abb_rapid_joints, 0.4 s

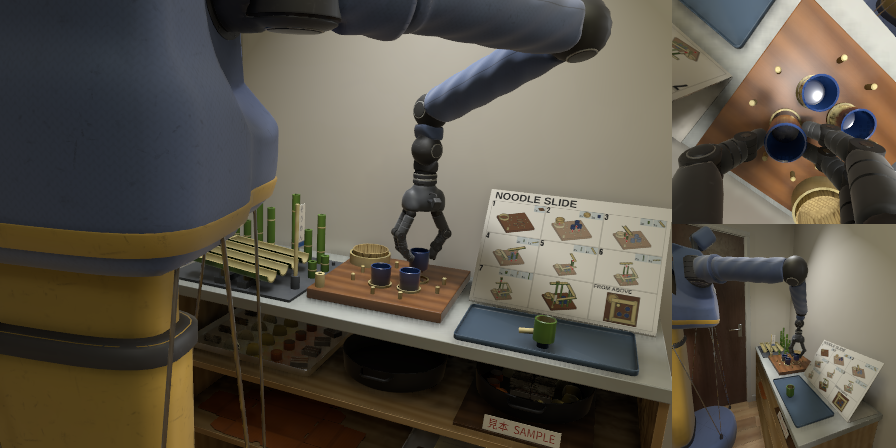R joints 89 52 -114 100 -67 -5 22, 716 -384 908, -2 -1 -100, -43 90 0, 42, tips 0 -33 176, 15 32 178, -15 32 178. Torso joints 862. Base. Camera -751 -500 1341, 94 22 -24, 23 -97 3
MoveAbsJ [88.9,51.8,-113.6,100.4,-67.1,-4.7,22.1], vmax, fine, tool0;
g_MoveTo 41.9;
Set_thumb [0.0,-32.5,176.4];
Set_index [15.2,31.8,178.0];
Set_middle [-15.2,32.0,177.7];
Set_torso [862.3];
Set_base [0.0,0.0,0.0];

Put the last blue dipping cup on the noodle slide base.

MoveAbsJ [88.0,51.6,-113.6,99.9,-66.2,-5.5,22.0], vmax, fine, tool0;
g_MoveTo 27.0;
Set_thumb [0.0,-18.9,172.5];
Set_index [15.2,20.2,175.1];
Set_middle [-15.2,21.3,174.9];
Set_base [0.0,0.0,0.1];
